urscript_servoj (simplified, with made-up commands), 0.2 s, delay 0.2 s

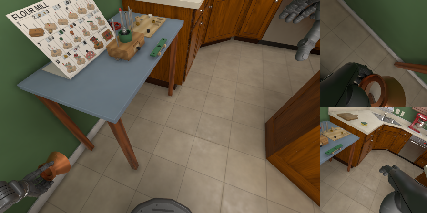R joints 103 55 -48 116 -100 107 -107, 449 -234 1132, 7 25 -97, 97 -26 0, 96, tips 15 -36 107, 21 130 107, 4 130 108, -12 131 104, -30 124 85. L joints -53 64 13 111 -157 35 11, 285 496 625, 82 -17 -54, 40 -50 77, 67, tips 15 -6 124, 21 -89 125, 4 -87 125, -12 -83 122, -28 -85 109. Torso joints 213. Base. Head 4 45. Camera 131 6 1292, 62 4 -79, 6 -100 -1
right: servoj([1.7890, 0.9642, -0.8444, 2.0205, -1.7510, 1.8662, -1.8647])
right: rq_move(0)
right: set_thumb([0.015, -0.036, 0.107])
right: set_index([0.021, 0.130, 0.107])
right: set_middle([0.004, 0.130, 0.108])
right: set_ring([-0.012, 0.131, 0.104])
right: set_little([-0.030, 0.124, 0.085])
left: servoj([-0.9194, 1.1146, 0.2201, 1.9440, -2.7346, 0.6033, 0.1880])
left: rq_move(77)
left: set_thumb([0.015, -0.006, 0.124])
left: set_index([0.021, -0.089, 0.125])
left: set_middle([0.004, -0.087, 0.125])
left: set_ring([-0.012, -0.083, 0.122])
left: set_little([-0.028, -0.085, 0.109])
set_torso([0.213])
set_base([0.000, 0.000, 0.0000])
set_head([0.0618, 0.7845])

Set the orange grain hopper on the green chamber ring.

right: set_thumb([0.015, -0.036, 0.106])
right: set_ring([-0.012, 0.131, 0.105])
right: set_little([-0.030, 0.125, 0.083])
left: servoj([-0.9560, 0.8728, 0.5756, 2.0138, -2.4030, 0.5403, -0.0909])
left: rq_move(117)
left: set_thumb([0.015, -0.027, 0.123])
left: set_index([0.020, -0.076, 0.125])
left: set_middle([0.004, -0.081, 0.125])
left: set_ring([-0.012, -0.081, 0.121])
set_base([0.000, 0.000, 0.0003])
